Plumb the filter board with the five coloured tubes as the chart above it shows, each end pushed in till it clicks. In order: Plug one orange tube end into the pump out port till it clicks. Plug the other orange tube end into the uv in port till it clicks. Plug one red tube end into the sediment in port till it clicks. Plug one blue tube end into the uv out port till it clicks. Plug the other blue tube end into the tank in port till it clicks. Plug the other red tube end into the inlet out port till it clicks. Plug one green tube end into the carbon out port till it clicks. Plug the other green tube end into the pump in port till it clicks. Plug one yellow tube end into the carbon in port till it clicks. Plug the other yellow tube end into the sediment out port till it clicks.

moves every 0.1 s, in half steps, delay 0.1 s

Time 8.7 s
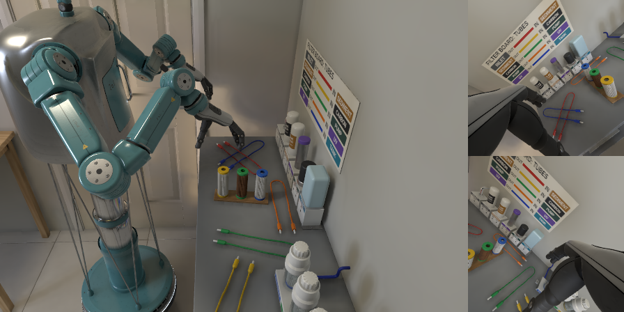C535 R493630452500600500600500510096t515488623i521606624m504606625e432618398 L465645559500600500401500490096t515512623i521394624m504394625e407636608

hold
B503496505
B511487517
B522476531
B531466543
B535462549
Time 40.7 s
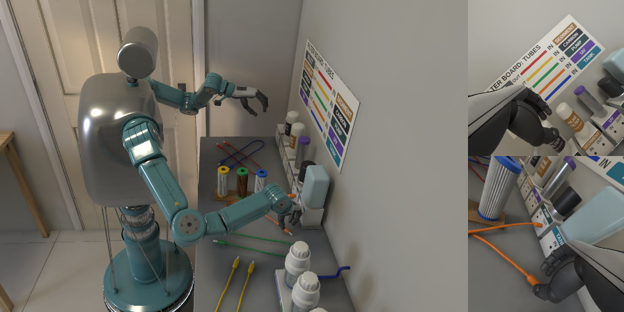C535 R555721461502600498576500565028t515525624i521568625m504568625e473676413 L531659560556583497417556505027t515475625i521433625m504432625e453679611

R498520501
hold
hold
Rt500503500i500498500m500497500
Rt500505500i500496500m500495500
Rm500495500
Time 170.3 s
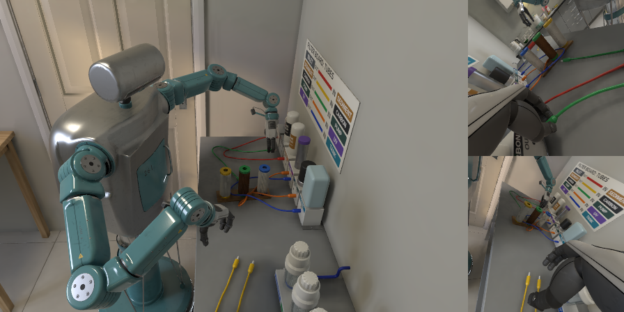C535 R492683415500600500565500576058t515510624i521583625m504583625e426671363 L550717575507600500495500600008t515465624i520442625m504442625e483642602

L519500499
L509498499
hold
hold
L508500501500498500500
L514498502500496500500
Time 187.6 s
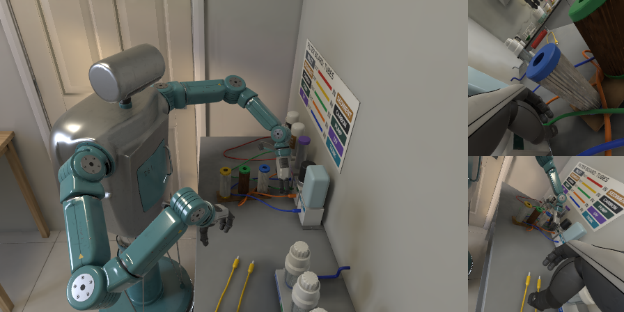C535 R492683415500600500565500576058t515510624i521583625m504583625e426671363 L556719508513599501494500600013t515468624i521441626m504441625e503644576

Lt500495500i500507500m500505500
Lt500495500i500506500m500500499
Lt500494499i500507498m500500499
Lt500496499i500503499m500503499
Lt501487496i499507497m501507498
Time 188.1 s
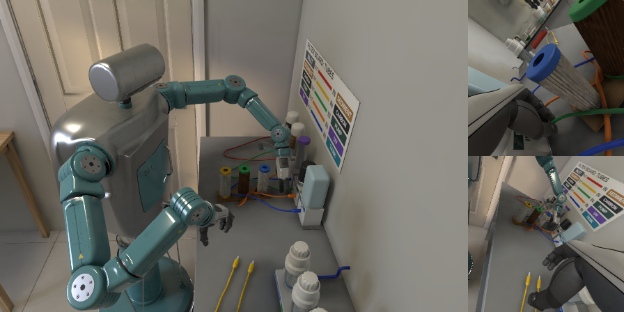C535 R492683415500600500565500576058t515510624i521583625m504583625e426671363 L556719508513599501494500600005t515467625i521450625m504443626e503644576

Lt501481494i499510496m501508497
L501500502
L507498503m500507497
L512496504t501480493i498510496
L519494503t501477492i497512495m500509497e505496489
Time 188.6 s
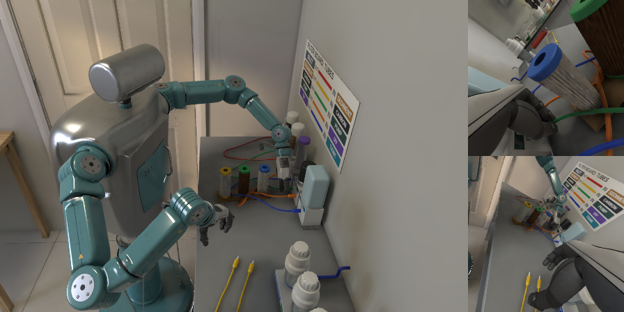C535 R492683415500600500565500576058t515510624i521583625m504583625e426671363 L557719508512599501494500600003t516466625i522452625m504445626e504644576

L526492506t501474490i497514494m500510496
L532490507t502471488i498517492m500511495
L537490508t503469487i499519491m501512494
L537492508t503466484i498521489m501514493
L535492508t501468485i498520490
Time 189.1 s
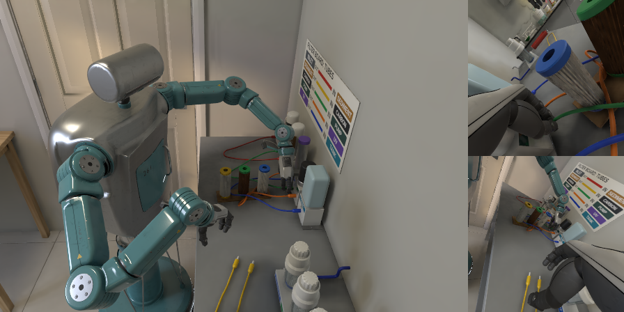C535 R491683415500600500565500576058t515510624i521583625m504583625e426671363 L559718508511599501495500600000t520462625i521452625m504444627e505644573

hold
Lt499469485
Lt499468485
hold
Lm502515492
R510496486500498500500t500506500i500494500m500495500 L515494507t499472487i498517491m502513493
R520486459500494500500t500512500i500489500m500489500 L495500503t497487494i499502498m500503496
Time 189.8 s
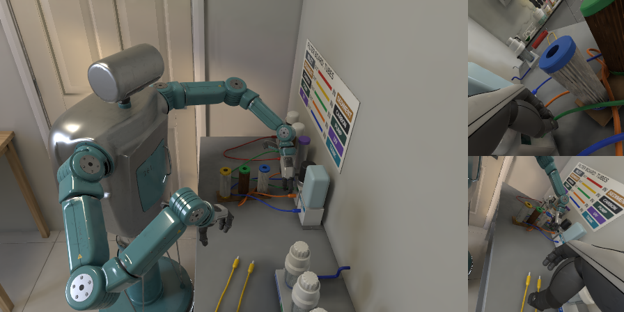C535 R492683415500600500565500576058t515510624i521583625m504583625e426671363 L560718508511599501495500600000t520462625i521452625m504444627e505644573

R531474429500490500500t500512500i500488500m500488500 L486502500t495506499i501485502m499492498
R538466408500486500500t500511500i500493500m500490500 Lt495513500i501478501m499489498
R536464404500484500500t500505499i500496500m500499500 L490482500t496514500i500483499m500490499
R529468419500486500500t500499500m500499500 L489454498i500492499
R519480447t500500499 L487422499t500503501i500499500e491450519
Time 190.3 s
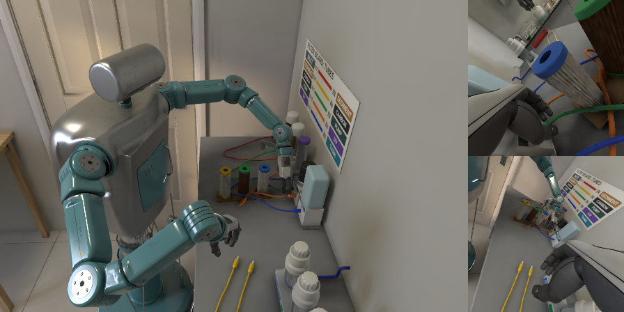C535 R499677397500600500557500582031t515524624i521570625m504570625e429666362 L558717508513599501494500600024t515472624i521433626m504434625e504643576

R508490477t501510498i500494498m500495499 L484390499m500500501e486434522
R501498494t500501500i500499500m500498500 L478378489500496500500t501499500e484428519
Rt500503500i500497500 L469384466501486502500
Rt500510498i500492499m500496499 L460422440501474504500m500501500
R500502500500498500500t500502500i500499500m500499500 L453476416501464504500
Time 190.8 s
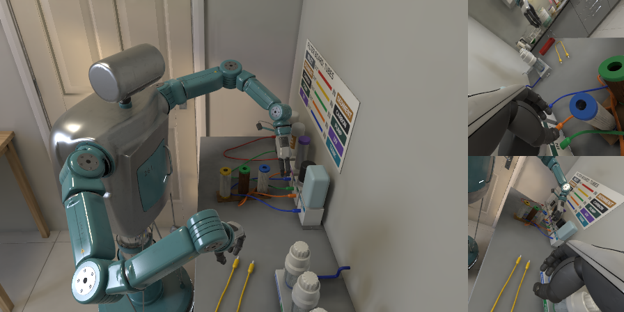C535 R501674390500600500555500584024t516528624i521566625m504568625e431663362 L551689503513599502487500599028t515474624i521432626m504431626e500623579

Rt499495502i500504501m500501501 L450514403498460504500e512430430
R500500500500500500500t499492502 L452526407498462504500e512430413
L454526417498464504500e514456415
L455528414498462504500e523504428
L450532401497456502500e534546423
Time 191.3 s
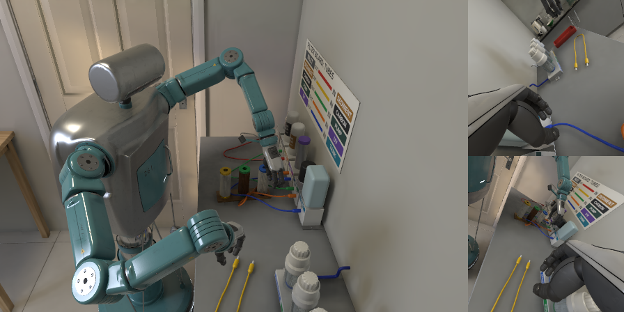C535 R501674390500600500554500584027t515526625i521568626m504568626e432663362 L539692481509599505456499590028t515474624i521432626m504432626e504612559

L446534389497450502500e533552404
Re500498500 L442534382494448502500e522544377
L439536382494448502500e507538363
L440538383496448501500e491538355
L441536388496450501500
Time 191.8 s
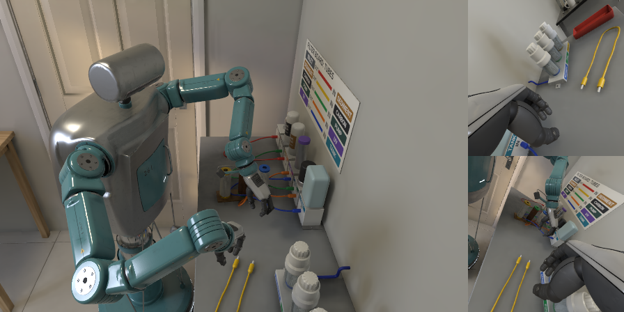C535 R501674390500600500554500584027t515526625i521568626m504568626e431663362 L525701455504600505425500566028t515474624i521432626m504432625e508621535

L444534395496454501500e469566373
L450528408496462501500e467578401
L462522431497472502500e470572429
L476514456498480501500e475552454
L490508478e488532479
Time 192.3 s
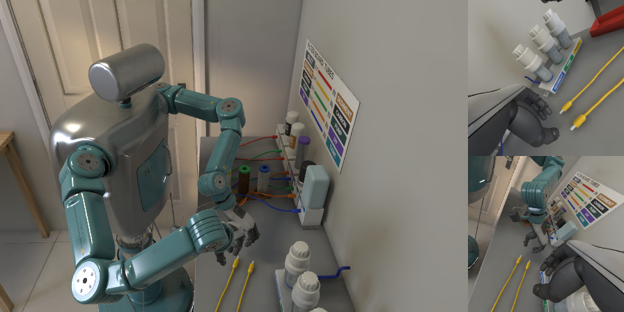C535 R501674390500600500554500584027t515526625i521568626m504568626e431663362 L511709429501600503405499533028t515474624i521432626m504432625e500640504

L497504492499496498500e497518495
hold
hold
hold
hold
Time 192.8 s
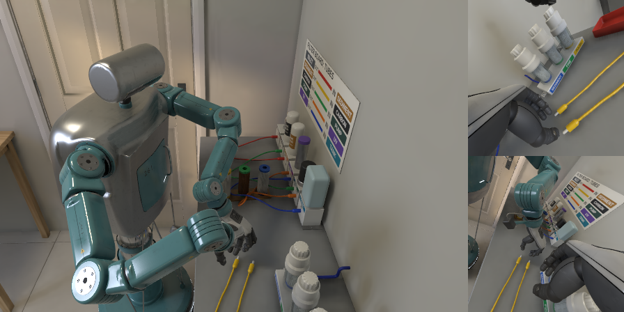C535 R501674390500600500554500584027t515526625i521568626m504568626e431663362 L510710427501600503404500529028t515474624i521432626m504432625e499642503

hold
L496524488500502500500e494532495
L491548477500504500500e484564487
R502500499 L490564475500504500500e478582489
L493562483e477574492
L496552491500502500500e480562499
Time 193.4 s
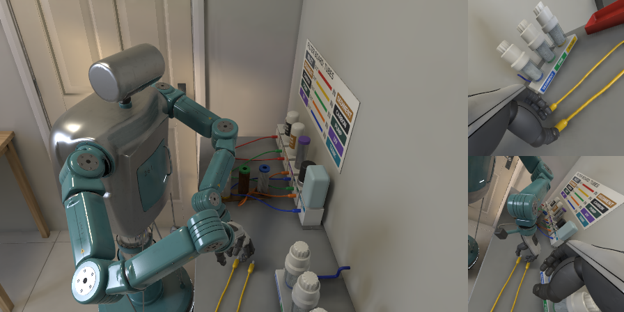C535 R502674390500600500554500584027t515526625i521568626m504568626e432663362 L508721423501600503405500531028t515474624i521432626m504432625e495657500

L498538497e485546503
L500520500e492526503
L500508500
hold
Lt500498500i500503500m500503500
Lt500496500i500506500m500505500
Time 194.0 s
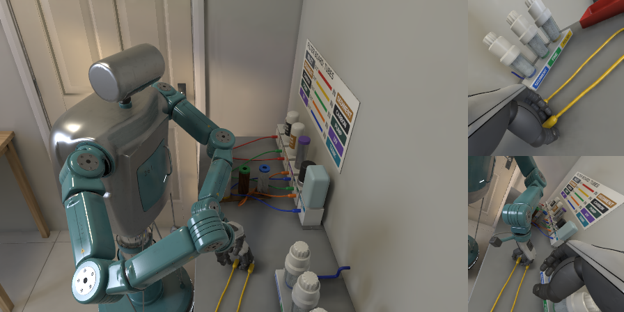C535 R502674390500600500554500584027t515526625i521568626m504568626e432663362 L508726422501600503405500532027t515474624i521432626m504432625e493663501

Lm500505500
Lt500496501i500506500m500506500
Lt500497501i500506500m500506500
Lt500496500i500506500m500506500
Lt500494500i500507500m500506500
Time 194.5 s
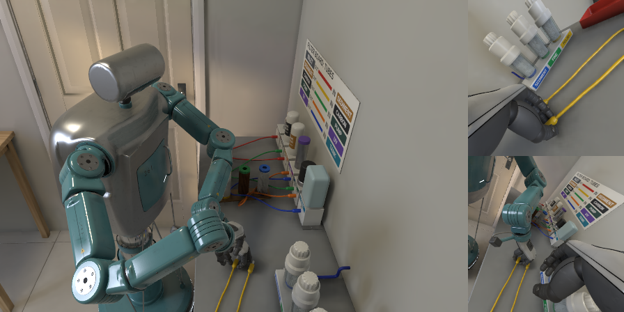C535 R502674390500600500554500584027t515526625i521568626m504568626e432663362 L508726422501600503405500532013t516469625i521441626m504442626e493663501

Lt500497499i500503499m500501499
Lt501483494i499511495m500505497
Lt503468486i498520490m501510494
Lt505459479i498526487m501513493
Li498526487m501513493
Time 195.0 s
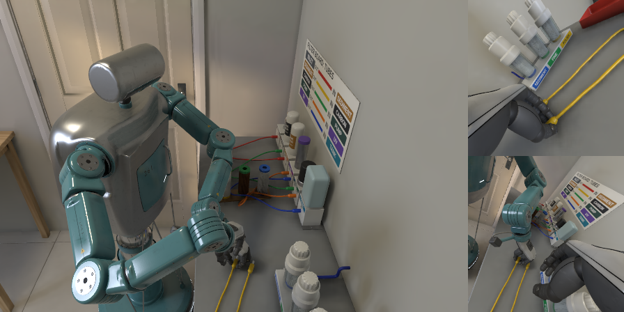C535 R501674390500600500554500584027t515526625i521568626m504568626e432663362 L508726422501600503405500532008t515466624i520443625m504443625e493663501

Lm501514493
hold
Li498526486m500514493
hold
L500490500
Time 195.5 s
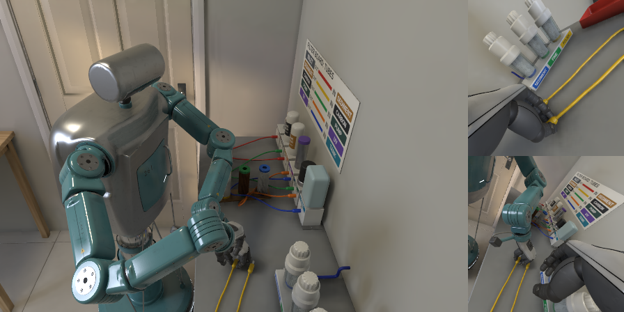C535 R502674390500600500554500584027t515526625i521568626m504568626e432663362 L508726422501600503405500532008t515466624i521443625m505443625e493663501

L500472500e503502508
L501448504500502500500e508502514
L500428510500506500500e518488519
L503408518500510500500e530466525
L502394523501514502500e535452532
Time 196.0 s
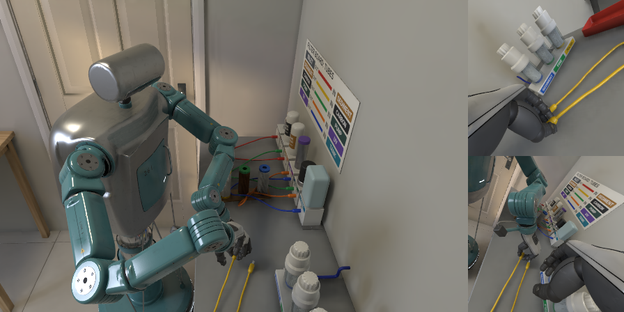C535 R502674390500600500554500584027t515526625i521568626m504568626e432663362 L508711424501600503407500536008t515466624i521443625m504443625e497660504

L502386530501518502500e539428539
L501384536501520502500e538410544
L500388542501524502500e534414552
L498392550502526503500e528430558
L498396560502530503500e525446568
